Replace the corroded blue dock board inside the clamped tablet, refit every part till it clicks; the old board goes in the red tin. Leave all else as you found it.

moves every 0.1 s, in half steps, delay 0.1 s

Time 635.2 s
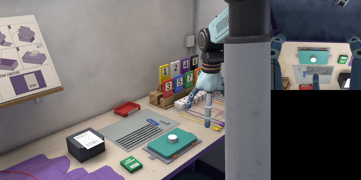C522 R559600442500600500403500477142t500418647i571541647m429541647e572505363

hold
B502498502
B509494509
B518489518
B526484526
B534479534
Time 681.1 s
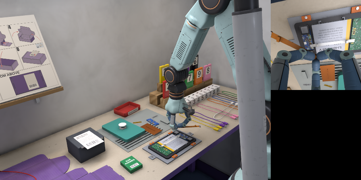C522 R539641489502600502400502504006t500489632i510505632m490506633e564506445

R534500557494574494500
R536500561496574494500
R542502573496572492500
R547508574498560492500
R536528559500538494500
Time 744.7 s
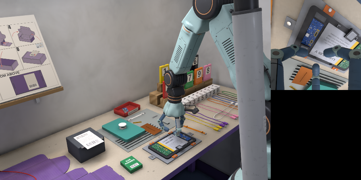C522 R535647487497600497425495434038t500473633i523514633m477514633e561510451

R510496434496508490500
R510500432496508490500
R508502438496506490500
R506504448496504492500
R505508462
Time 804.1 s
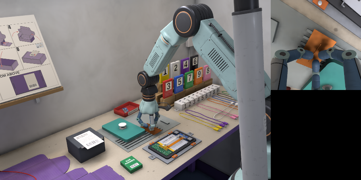C522 R509652507499600500426499433013t500485632i513507633m487507633e547525462

R500510500
R500508500500500500500
hold
hold
Rt500505500i496498500m504498500
hold
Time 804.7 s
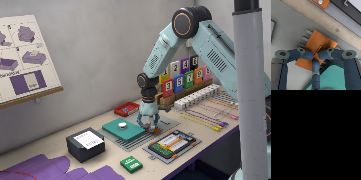C522 R509654507499600500426499433013t500485632i513507632m487507632e546527463

Ri496498500
Rt500499500i496498500m504498500
R500504498i496498500m504497500
Ri496498500
Ri496498500m504498500
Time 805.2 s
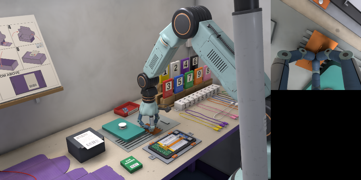C522 R509654507499600500426499433004t500488632i508504632m492504632e546527463

Rt500501500i499500499m501500499
Rt500504499i496498497m504498497
Rt500504498i495498496m505498496
hold
R500500500
R500496500
R500484500
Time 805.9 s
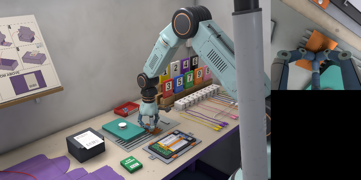C522 R509654507500600500426499433002t500489632i507504632m493504632e546527463

R502474498
R510468486
R519468471
R534478449
R548490430
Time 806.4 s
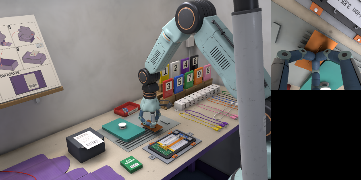C522 R511647504499600500426499433002t500489632i507504632m493504632e550521459

R553496422
R555500420
R550504426
R544506434500502498500
R534510449
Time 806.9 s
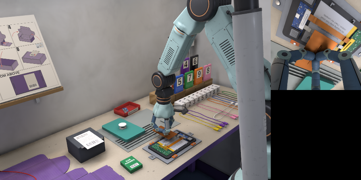C522 R525647484499600500426499433002t500489632i507504632m493504632e557511449

R527512461
R515516475
R508516490
R502510498
hold
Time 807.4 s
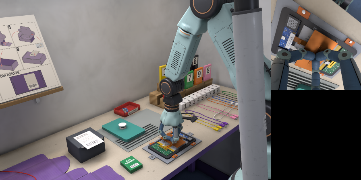C522 R532650475500600500425500433002t500489632i507504632m493504632e558510447

hold
R500504500496498502500
R498506502492496504500
R498506502494498504500
R498506500
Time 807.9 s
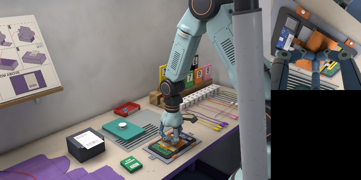C522 R532651475499600497426497432002t500489632i507504632m493504632e557510448

R500508500
R500510500
R500514500
R500518500
R500520500
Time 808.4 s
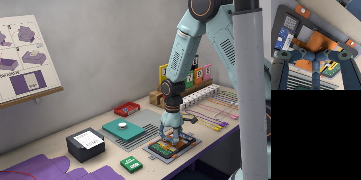C522 R532652475498600497426496432002t500489631i507504632m494504631e557511449

R498522500
R498526500
R498526500
R498518500
R498508500
R498502500
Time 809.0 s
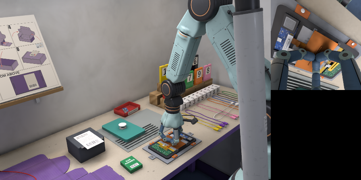C522 R532652475498600497426496432002t500489630i507504631m494504630e557511450

R498498500
R498498500m504497498
Rt500503499
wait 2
Rt500502499i498499499m502499499
Rt500500499i499500500m501500500
Rt500498500i502501500m498501500
Rt500495500i504502500m496502500
R500500500t500489501i511507500m489507500
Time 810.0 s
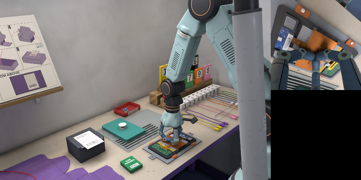C522 R531652475498600496426496432002t500488631i507504633m493504632e557511449

Rt500481502i519511500m481511500
Rt500482502
Rt500484502
Rt500488502i505503500m494503500
Rt500491502
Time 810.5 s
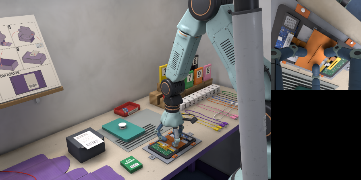C522 R531652475498600497426496432043t500469632i525514632m475514632e557511449

R500496500
R500486500t500495502
R494474504t500501501
R482462513500504500500t500506499
R461460523500510498500t500507498
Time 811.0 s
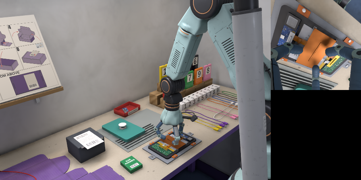C522 R531649476498600496426496432052t500461634i527516633m473516632e559509447

R439466536498518498500t500506498
R426478547498526498500t500503499
R418490553500534496500
R412496555502540496500
R412498553502542496500
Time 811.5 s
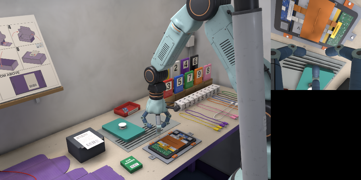C522 R514641486500600496414498449047t500468632i527516633m473516632e554512448

R412500553502542496500
R414502555502542496500
R420504551502536498500
R424506549502530498500
R433508540502522500500
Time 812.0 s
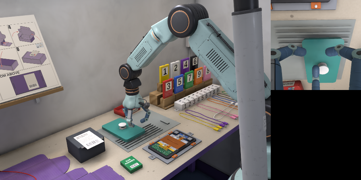C522 R491641500503600496401502484047t500469632i527516633m473516632e541526457

R445510534502512500500
R461514525502506500500
R475518517
R486514508
R494508502500500502500
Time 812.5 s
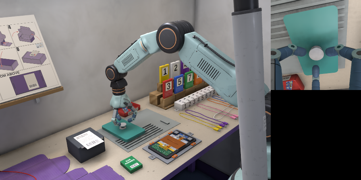C522 R477644508504600497400504496047t500469632i527516633m473516632e533538462

R500502500
hold
hold
hold
R502512498
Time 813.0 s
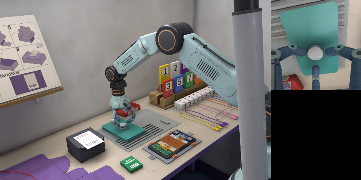C522 R477645508503600497400503496047t500469632i527516633m473516632e532539462

R504524498
R502526498
R502522500
R502516500
R500510500
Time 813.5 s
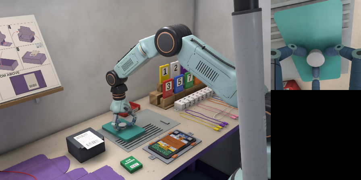C522 R477650508503600497400503496047t500469632i527516633m473516632e532541463

R500504500
R500502500
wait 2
Rt500511500i490494500m510494500
hold
Rt500509500i490494500m510495500
Rt500507500i493496500m507496500
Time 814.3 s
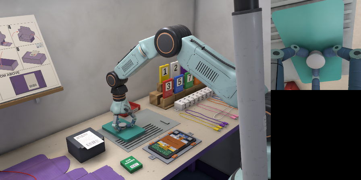C522 R477651508503600497400503496033t500476633i521512632m478512632e531542463

Rt500504497i493496496m507496496
Rt500510493i486492489m514492489
Rt500515488i480488482m520489482
Rt500512492i484491488m515491488
R500500500t500510494i486492490m514492490
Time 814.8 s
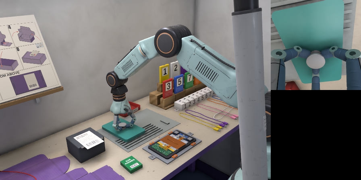C522 R477651508503600497400503496026t500479632i518510632m482510632e531542463

R500496500
R500490500
R504480498500498500500
R514472492500494500500
R529468481500488502500
R549470470500474502500
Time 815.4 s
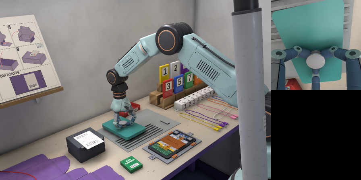C522 R479647507503600497400503494026t500479632i518510632m482510632e533538462

R567478462498456502500
R573486458498442502500t500511493i485492489m515492489
R573494456500432502500t500512492i483490487m517491487
R571498458500428502500t500514491i481489485m519490485
R565498460500428502500t500515490i480489484m520489484
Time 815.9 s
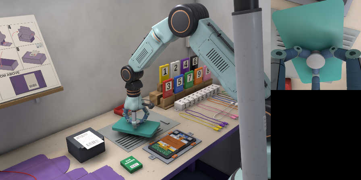C522 R496642497501600498412500452026t500479632i518510632m482510632e544523455

R565498462500426502500
R565500462500428500500
R569500460500428500500
R571500456500428500500
R573504456500436500500
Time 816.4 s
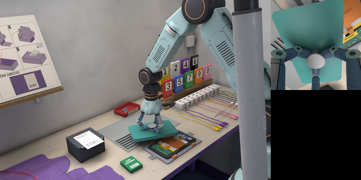C522 R514642487500600499462500407026t500479632i518510632m482510632e553513449

R567506460500452500500
R557510466500468500500
R545516472500480500500t500513491i482490486m518490486
R529518483t500510493i486492489m514492489
R514518494
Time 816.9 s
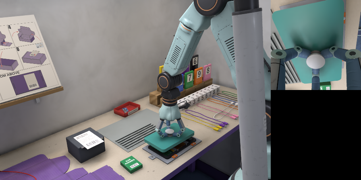C522 R531645477499600500502500400026t500479632i518510632m482510632e560507444

R504514498
hold
R498500500500498500500
R500500500
hold
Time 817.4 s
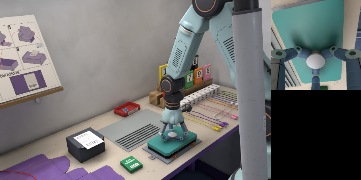C522 R532648476500600500503500400026t500479632i518510632m482510632e559508446

R500500500
R500502500
R504508500502500502500
R504512500
R502512498
R500508498
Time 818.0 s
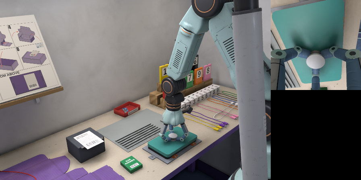C522 R533649476499600501503501400026t500479632i518510632m482510632e559509446

R498504500
R498500500i487492490
R496500500
R494502500
R496504500t500511493i485492489m515492488
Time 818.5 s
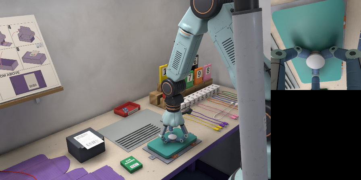C522 R533650476499600501503501400026t500479632i518510632m482510632e558510447

R498508500t500512492i483491488m517491487
R498514500500500498500t500514491i481490486m519490485
R500520500t500515491i481489485m520489484
R500524500t500515491m520489485
R500520500
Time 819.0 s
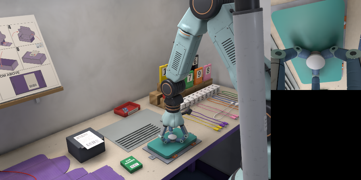C522 R533651476499600501503501400026t500479631i518510631m481510631e557510447

R500510500
R500504500
R500500500
R500498500
hold
R500498500t500511493i484491489m516491489
Rt500510494i486492491m514492490
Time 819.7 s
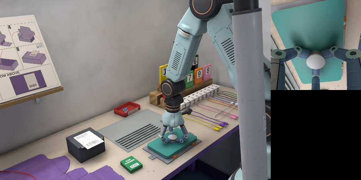C522 R533651476500600501503501400026t500479632i518510631m481510632e558510447

Rt500511493i485492489m515492489
Rt500506497i492496495m508496495
Rt500501500i499500500m501500500
Rt500498500i502501500m498501500
Rt500495500i504502500m496502500
Rt500489500i509505500m491505500
Rt500491500i509505500
Ri506504501
hold
R500498500
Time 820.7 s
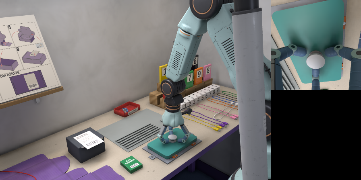C522 R533651476500600501503501400046t500469632i527515632m473515632e558510447

R500494500
R500490500
R500486498
R500480500
R500476500
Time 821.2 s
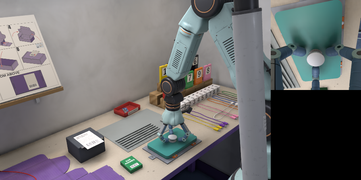C522 R533648476500600501503501400047t500468632i527516632m472515632e559509446

R500470500500502500500
R502464502
R506454506500504500500
R512446512500510500500
R519440517498516500500
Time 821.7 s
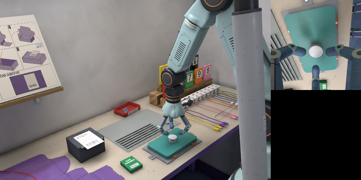C522 R533639477500600501501501400047t500468632i527516633m472515632e565504440

R527438525498520500500
R531442529500524500500
R533450529500526498500
R531460527500522498500
R523472519500516498500
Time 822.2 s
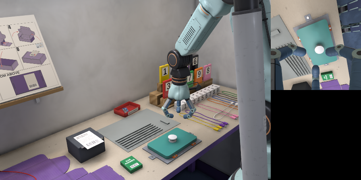C522 R540623483499600501482500402047t500468632i527516633m472515632e574499432

R514482512500510500500
R506492506500506500500
hold
hold
hold
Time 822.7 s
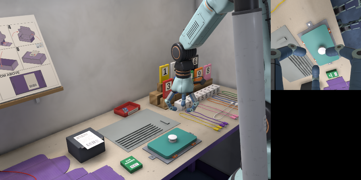C522 R544619486499600500473500404047t500468632i527516633m472515632e576498430

hold
hold
hold
hold
hold
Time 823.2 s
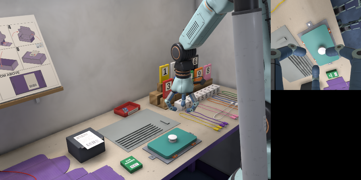C522 R544619486500600500473500404047t500468632i527516633m472515632e576498430

hold
hold
hold
hold
hold
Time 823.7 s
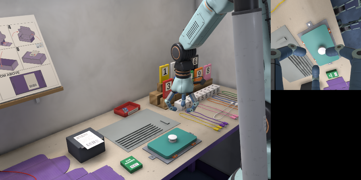C522 R544619486500600500473500404047t500468632i527516633m472515632e576498430

done
